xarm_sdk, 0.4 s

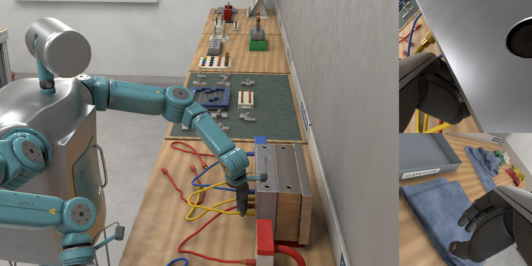R 274 -505 238, 0 0 -100, 34 -94 0, 27, tips 15 26 124, 21 68 125, 4 68 125. L 546 214 82, 7 -15 -99, -1 -99 15, 4, tips 15 -33 125, 21 -53 125, 4 -52 127. Base. Camera 539 -1259 981, -8 91 -40, 100 9 0
right.set_servo_cartesian([273.8, -505.0, 237.9, -179.9, 0.2, 20.0])
right.set_gripper_position(243)
right.move_thumb(14.9, 25.7, 124.4)
right.move_index(20.9, 67.7, 125.3)
right.move_middle(4.0, 68.4, 125.0)
left.set_servo_cartesian([546.5, 214.5, 81.5, 171.2, -4.3, 0.3])
left.set_gripper_position(37)
left.move_thumb(14.8, -33.4, 124.6)
left.move_index(21.2, -53.4, 125.1)
left.move_middle(3.8, -51.7, 126.6)
base.move(0.0, 0.0, 0.0)

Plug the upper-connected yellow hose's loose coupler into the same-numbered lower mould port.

right.set_servo_cartesian([273.4, -504.9, 237.9, -179.9, 0.2, 20.0])
left.set_servo_cartesian([542.4, 214.0, 97.2, 171.4, -4.1, 0.2])
left.set_gripper_position(192)
left.move_thumb(14.7, -25.4, 124.6)
left.move_index(20.4, -68.0, 125.2)
left.move_middle(4.0, -67.8, 125.0)
